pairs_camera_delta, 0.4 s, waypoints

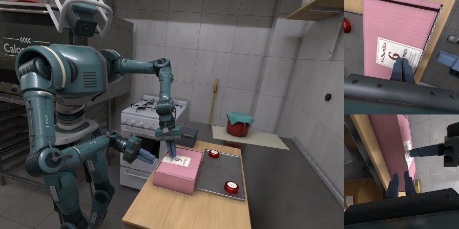R -90 196 867, 90 41 -16, 34 -87 -36, 15. L 3 173 871, 16 96 22, -95 9 31, 5. Base. Camera 529, 10 -95 -31

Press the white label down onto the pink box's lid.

R: position x=-42 y=-22 z=-72 rotation rx=+0.1 ry=-0.1 rz=+0.0 grip=+58 | L: position x=+6 y=-71 z=+27 rotation rx=-0.1 ry=+0.1 rz=-0.2 grip=+42 | base forward=+0 left=+0 turn_left=+0.0
